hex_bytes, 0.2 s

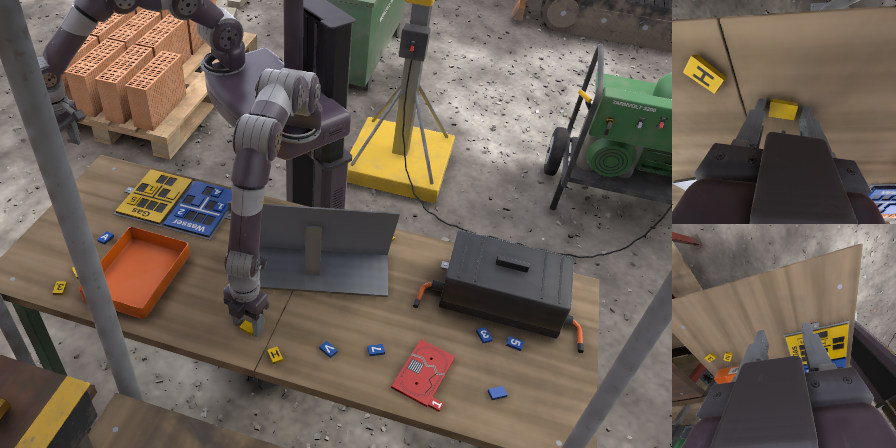R -681 1076 1391, 0 100 1, 36 -1 93, 50. L -155 1250 940, 0 100 1, -86 0 51, 50. Base. Camera 1270, 3 69 72, 100 -5 0

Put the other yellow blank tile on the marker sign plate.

8008008008008008007898008008007FD7F77FEB99800800800
